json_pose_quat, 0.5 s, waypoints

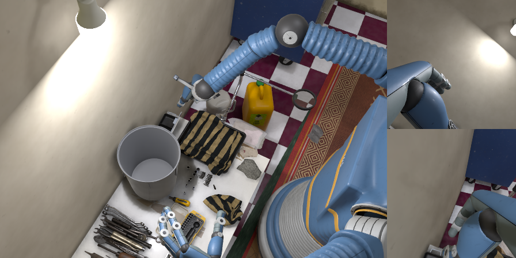R 836 -166 167, 39 25 -89, 3 -96 -26, 12, tips 26 48 198, 28 102 200, 11 70 120, -18 65 107. L 505 391 490, 53 -83 -17, -84 -48 -27, 154, tips 26 17 196, 37 -167 199, 7 -168 200, -22 -169 194. Camera 341 766 1829, 20 -43 -88, -89 -45 2
{"right": {"position": [0.836, -0.166, 0.167], "rotation": [0.133, -0.971, 0.013, -0.197], "gripper": 0.012, "thumb": [0.026, 0.048, 0.198], "index": [0.028, 0.102, 0.200], "middle": [0.011, 0.070, 0.120], "ring": [-0.018, 0.065, 0.107]}, "left": {"position": [0.505, 0.391, 0.490], "rotation": [0.229, 0.616, -0.456, 0.601], "gripper": 0.154, "thumb": [0.026, 0.017, 0.196], "index": [0.037, -0.167, 0.199], "middle": [0.007, -0.168, 0.200], "ring": [-0.022, -0.169, 0.194]}}

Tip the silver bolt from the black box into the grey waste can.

{"right": {"position": [0.881, -0.155, 0.065], "rotation": [0.133, -0.971, 0.002, -0.198], "thumb": [0.027, 0.048, 0.198], "index": [0.029, 0.102, 0.200]}, "left": {"position": [0.505, 0.392, 0.490], "rotation": [0.229, 0.614, -0.456, 0.602]}}
